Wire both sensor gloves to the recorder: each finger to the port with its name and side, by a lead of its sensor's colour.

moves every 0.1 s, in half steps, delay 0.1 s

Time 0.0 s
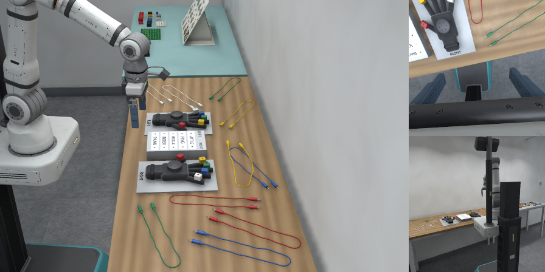C530 R449685590499600499493499400110e368589614

hold
B499500503
B496500511
B491500523
B487500537
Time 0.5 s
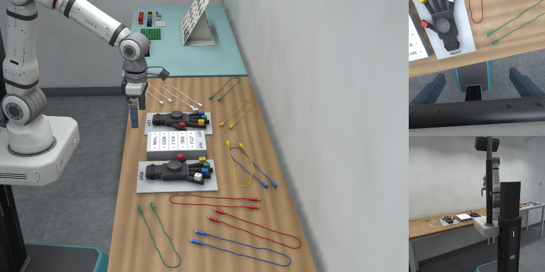C530 R449685591499600499494499400110e367589614

R499498502 B484500551
B480500565
R500500502 B476499578
B473500589
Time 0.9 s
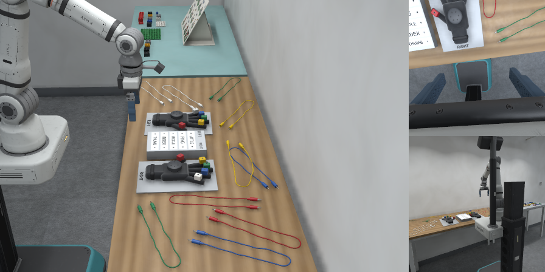C530 R443685602499600499504499400110e360589617

R499500502 B471500601
B469499612
R498500500 B470499620
R500500502500498500500 B470499626
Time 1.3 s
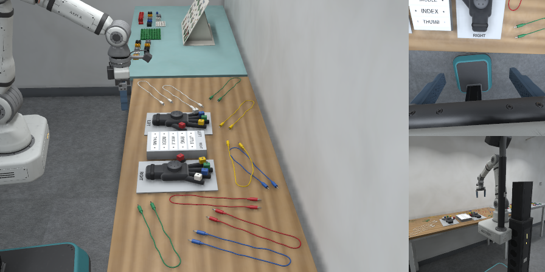C530 R432685621500600499522499402110e348589620

B469497629
R499498496 B470497629
B472499624
B472496617
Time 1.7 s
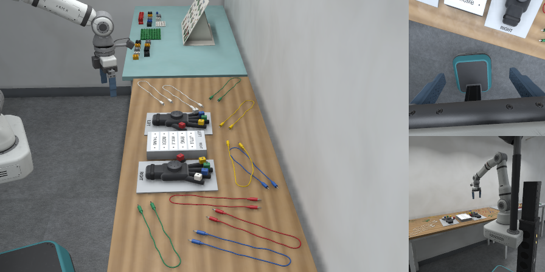C530 R415685645500600499546500411110e334589623

B471494604
B477499586
R503506512 B480499578
R502502500 B482496564
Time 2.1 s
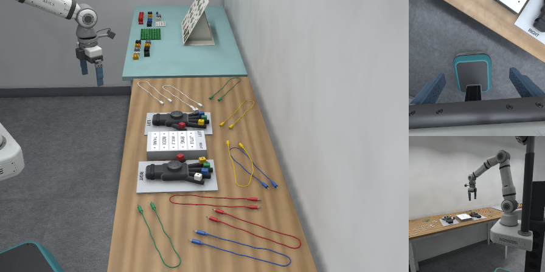C530 R397685664500600499564499423110e322589625

B488499550
R501502506500502500500 B493499538
hold
B502498516
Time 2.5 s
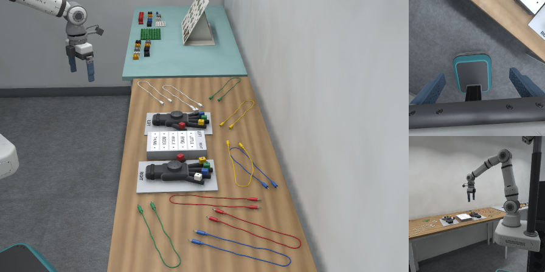C530 R388685670500600499570499429110e316589624

R502500500 B507498513
B511498514
R504500499 B516498516
B521498519
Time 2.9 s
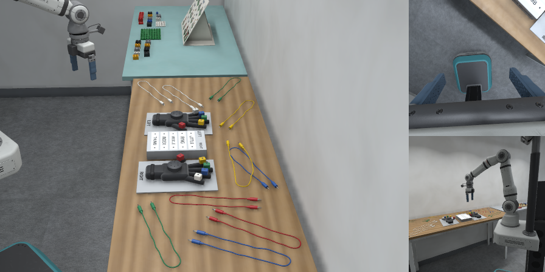C530 R389685674500600499572499430110e317589626

B525499523
R500502502 B530499528
B535500532
B539500537
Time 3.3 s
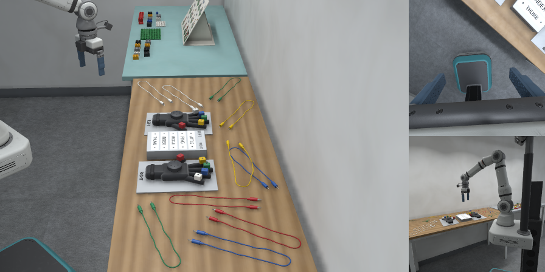C530 R395685684500600499574499432110e324589634

B541501540
B544502543
R499500502 B547503544
B550504545
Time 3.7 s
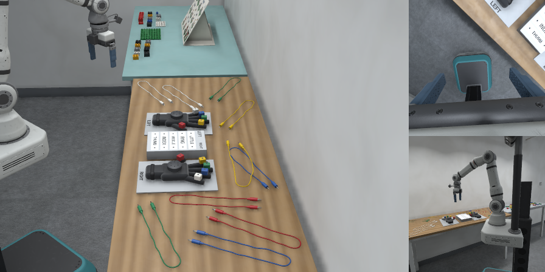C530 R402685705500600499578499437110e334589649

B553504546
B554505545
B555506544
R500500500 B556507542
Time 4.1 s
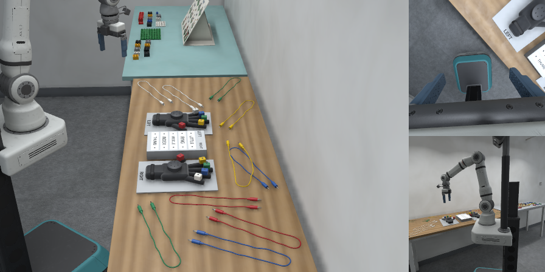C530 R408685732500600499584499446110e345589669

B556507538
B556507533
B555507529
B555507526
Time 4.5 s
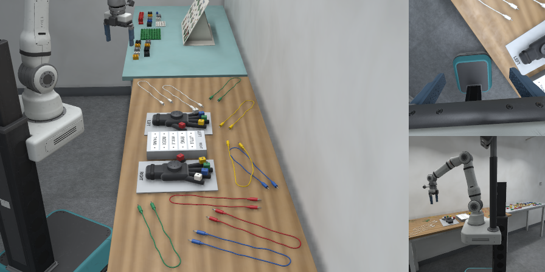C530 R409685762500600499590499456110e355589692

B553508522
R500500500 B551508520
B549508519
B547508517
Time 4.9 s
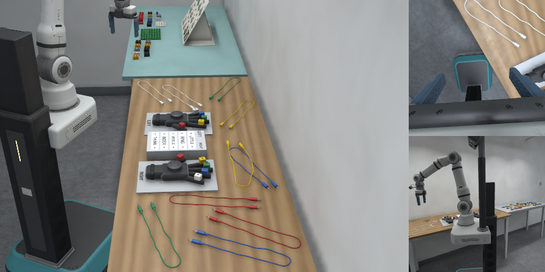C530 R410685788500600499593499464110e363589714

R500500500 B543508515
B539508513
B536509511
B532509508
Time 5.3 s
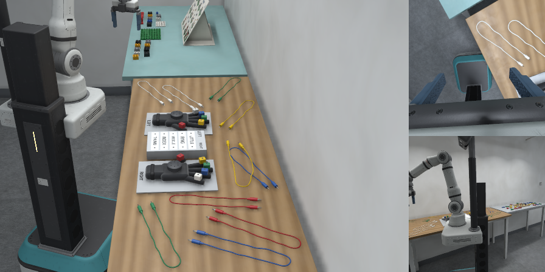C530 R410685810500600499596499471110e367589734

B528509506
B523509503
B518510500
B514510496
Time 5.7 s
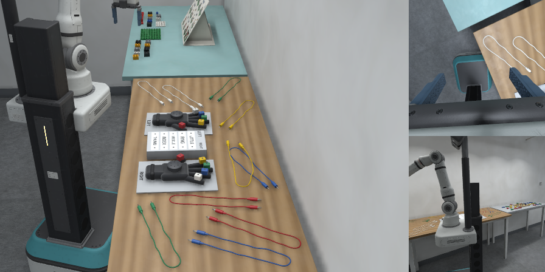C530 R408685825501600499597499476110e370589747

B509510493
B503510491
hold
hold
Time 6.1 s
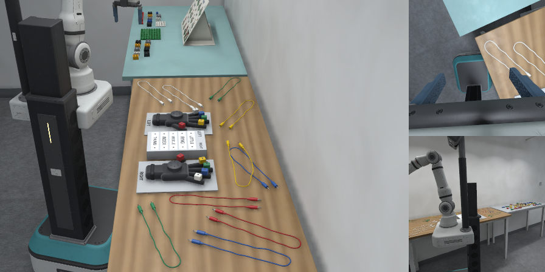C530 R409685829501600499597499476110e371589752

hold
hold
hold
hold
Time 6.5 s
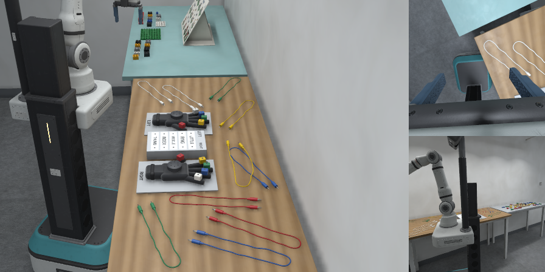C530 R409685828501600499597499476110e371589752

hold
R519514483493500497460 B500500500
R539532464486500495460
R564554448477496489460
R578564428470492485460
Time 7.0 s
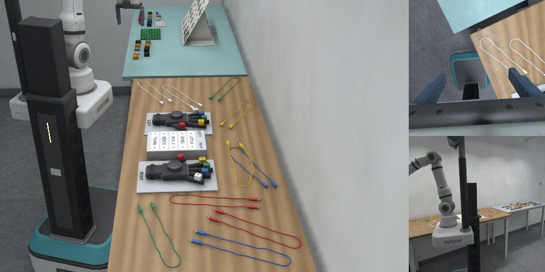C530 R413688826502600494597497476102e373590754

R584568421463486484460
R587570424461480484460
R587568424459474485460
R585564423458470485462
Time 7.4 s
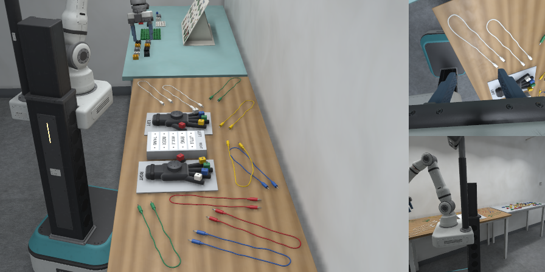C530 R430702809514595471598482488066e380593763

R583562425456468490500
R584564427457466492500
R586564428460466495500
R586564428460468497500
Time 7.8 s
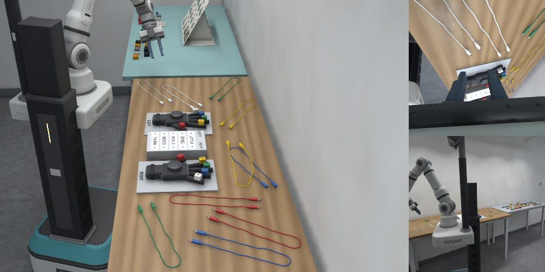C530 R448716793529580448596476517030e392600774

R586564428463470500500
R586566428466470504500
R584570429470474505500
R579574432475480506500
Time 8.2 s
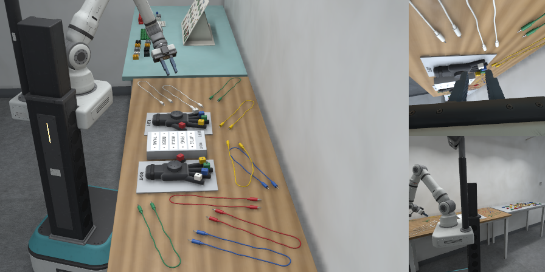C530 R466730777541565436589486543028e409611782

R565572446481484507500
R548564460487488507500
R527550477491492504500
R512538491
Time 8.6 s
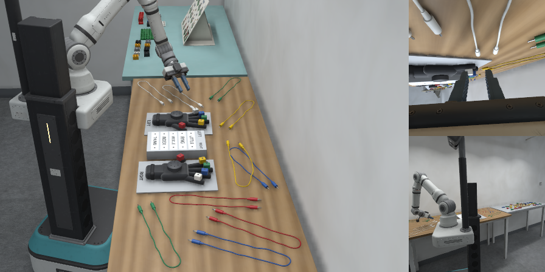C530 R480745765545558432584498555028e425625783

R504520499498498500500
R500506500
hold
hold
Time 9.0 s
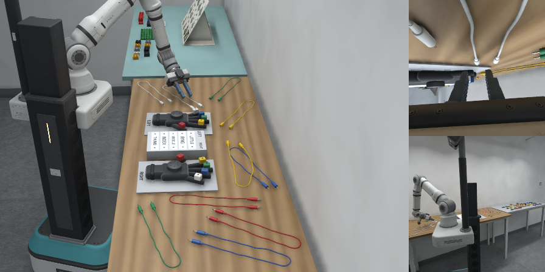C530 R481750764546557432583501556028e429630785

R509510486
R518520471
R526528463
R525530465502500500500
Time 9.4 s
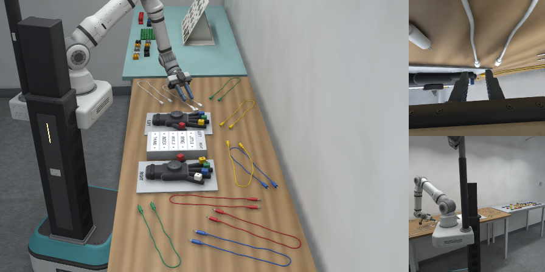C530 R484753760546557432583501556028e431631783

R518526473
R512522483
R506516492
R501510498500500500472
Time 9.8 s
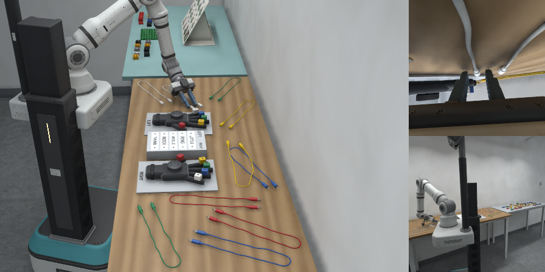C530 R488759755546557432583500556028e436636780

hold
hold
hold
hold
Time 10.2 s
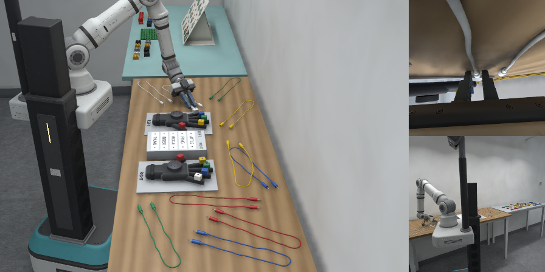C530 R488759754547557432583500556012e437637781

hold
hold
hold
R500482498
R501460494
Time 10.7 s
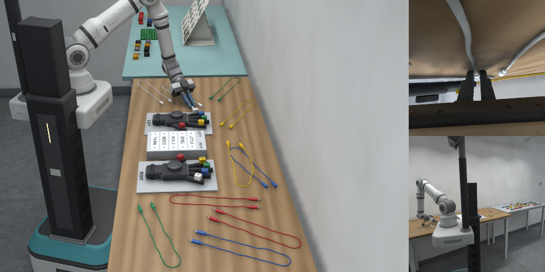C530 R487759754546557432583500556010e437637781

R499436478500504502500
R498424457501512504500
R497432427500528510500
R494450403504542516500
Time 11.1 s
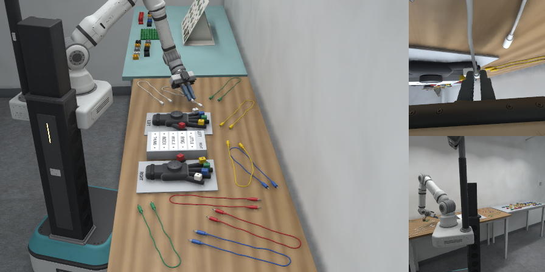C530 R487745748541559430586502551010e432626774

R494470395509550522500
R492482395514552525500
R492488403522552526500
R491492410530550524500
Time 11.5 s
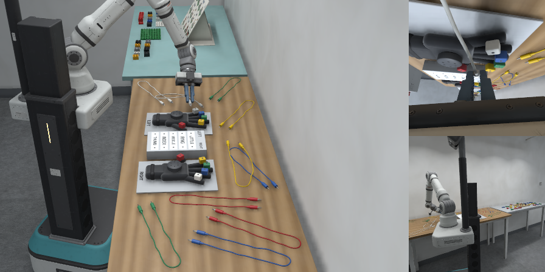C530 R485739725503568427597514518010e434621758

R492492414538546522500
R495492419545544516500
R498492422550542511500
R499492424552538504500
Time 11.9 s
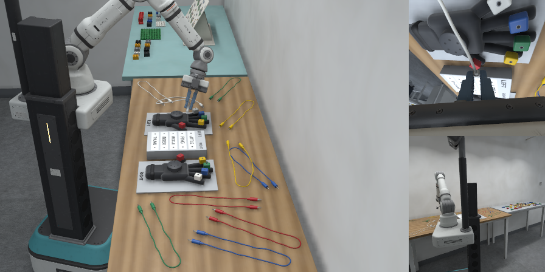C530 R483738707471585456596527490010e437620737

R503492425555534497500
R507490424557532491500
R509488424556530483500
R512488421554528475500
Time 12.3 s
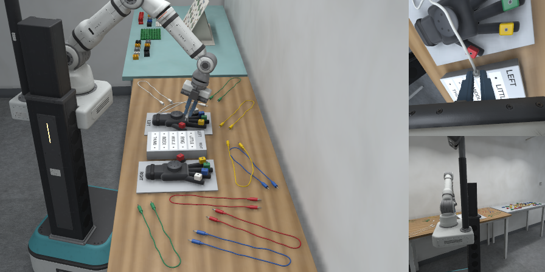C530 R483736690469595502593531478010e434621715

R513486417550526468500
R516486410545524463500
R516490404537522458500
R516500404531522458500
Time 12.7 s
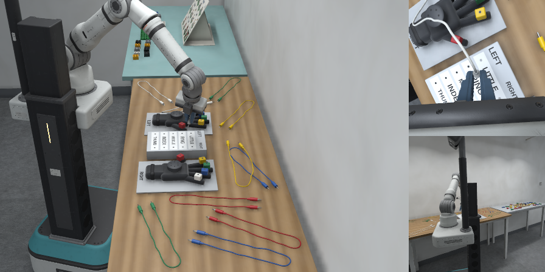C530 R486733672496592539594517469010e428623694

R515516416525518465500
R510530436517512476500
R506538466509506488500
R502534489
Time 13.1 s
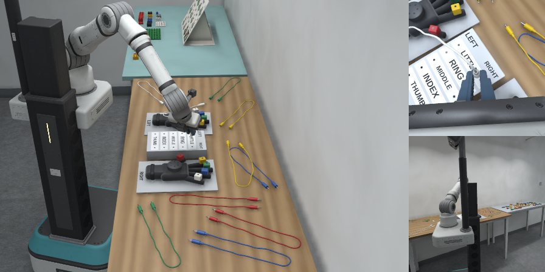C530 R488737656522582552592501460010e423632678

R500520500
R500506502498502500500
hold
R500500502500500500500
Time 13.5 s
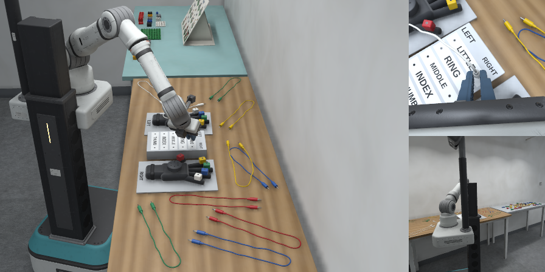C530 R488741655523582552591501459010e424635676

hold
R500500500
R500502498
R501508498
R501512498
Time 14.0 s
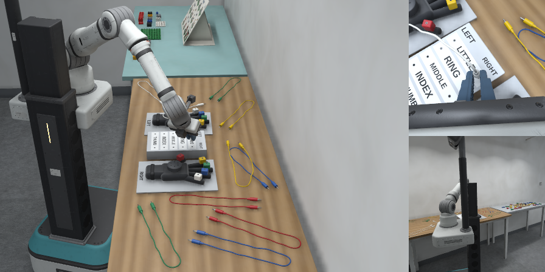C530 R488741655523582552591501460010e424635676

R502512500
R500510500
R500510502
R500512500
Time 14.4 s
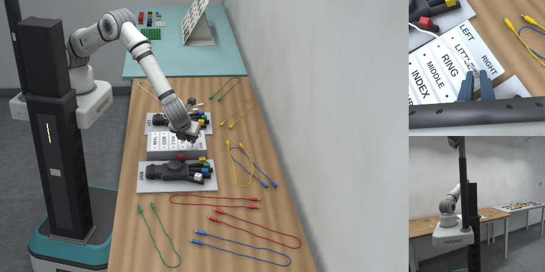C530 R489744655523582552591501460010e424637675

R500512500
R500512500
R500514500
R500516500
